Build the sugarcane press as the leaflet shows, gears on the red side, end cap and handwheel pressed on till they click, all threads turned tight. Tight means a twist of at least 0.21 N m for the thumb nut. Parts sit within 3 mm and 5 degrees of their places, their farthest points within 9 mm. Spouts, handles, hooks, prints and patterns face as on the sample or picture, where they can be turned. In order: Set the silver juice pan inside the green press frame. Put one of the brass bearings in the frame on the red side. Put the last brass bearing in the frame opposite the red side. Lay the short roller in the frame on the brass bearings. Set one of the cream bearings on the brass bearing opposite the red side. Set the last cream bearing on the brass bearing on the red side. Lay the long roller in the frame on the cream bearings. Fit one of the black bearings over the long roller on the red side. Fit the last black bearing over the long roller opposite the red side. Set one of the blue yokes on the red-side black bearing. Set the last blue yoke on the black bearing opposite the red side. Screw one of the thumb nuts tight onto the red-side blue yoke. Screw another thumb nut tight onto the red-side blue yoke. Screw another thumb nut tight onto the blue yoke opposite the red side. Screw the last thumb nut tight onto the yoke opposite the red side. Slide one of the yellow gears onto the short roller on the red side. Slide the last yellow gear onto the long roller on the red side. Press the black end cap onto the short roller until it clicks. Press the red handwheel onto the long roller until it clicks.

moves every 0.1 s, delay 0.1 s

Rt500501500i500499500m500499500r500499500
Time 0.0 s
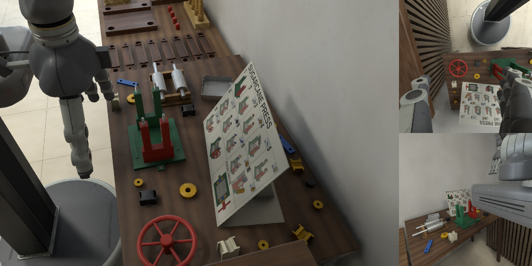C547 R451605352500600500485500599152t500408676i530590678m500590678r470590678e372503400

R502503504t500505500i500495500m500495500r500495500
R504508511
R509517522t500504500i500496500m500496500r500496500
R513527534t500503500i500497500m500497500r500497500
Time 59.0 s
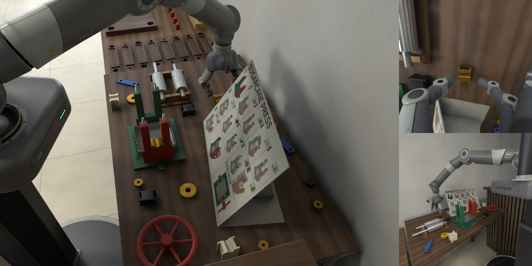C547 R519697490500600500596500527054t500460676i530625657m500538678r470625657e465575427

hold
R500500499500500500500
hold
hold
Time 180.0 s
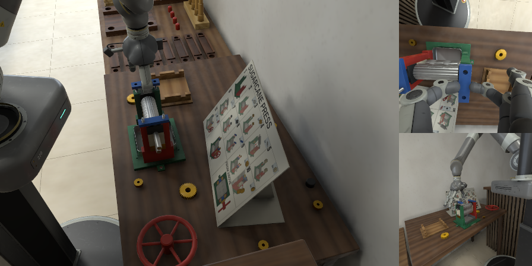C547 R458663454499600502474498597017t500477657i530599675m500517660r470605672e445518390

hold
hold
hold
R500505500
R500511500
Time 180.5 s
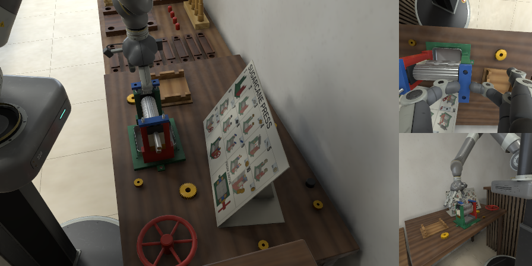C547 R457663454500600502474498597017t500477657i530599675m500517660r470605672e445518390

R500510500
R500505500
R500502499
R500502499
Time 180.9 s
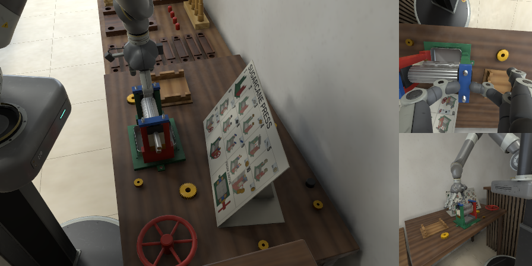C547 R457667454499600502474498597017t500477657i530599675m500517660r470605672e447520392

R500502500
hold
hold
hold
R500500500t500509496m500485493r500501499
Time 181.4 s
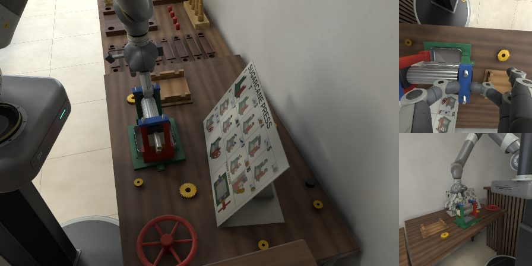C547 R457668454500600502474498597017t500477657i530599675m500517660r470605672e447520393

R500501500t500500499m500499500r500501500
Rt500498500m500501500r500501500
Rt500497500m500502500
Rt500496500m500503500
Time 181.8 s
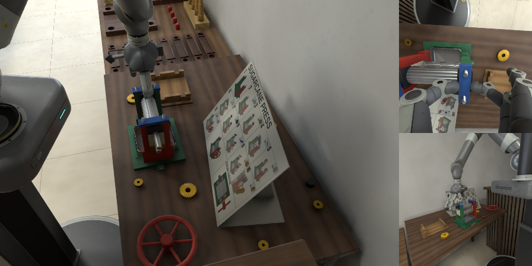C547 R458668454500600502474498597021t500475657i530599675m500519660r470605672e448521393

R500500500t500494501i500507496m500507500r500505497
R500496500i500515491m500507499r500512491
R500490500t500499501i500516490m500505500r500509493
R499483499t500501500i500515490m500502500r500512490
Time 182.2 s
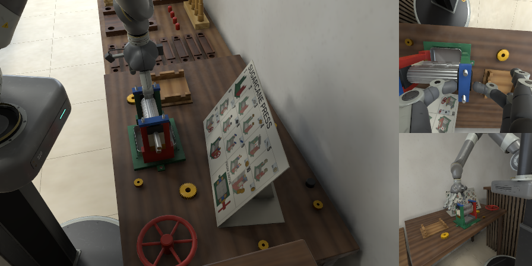C547 R458667454500600502474498597032t500470658i530608670m500525660r470611668e447520393

R499479499i500512490r500511491
R500482500i500509492
R500488500i500506495r500505496
R501494500i500504497r500502498
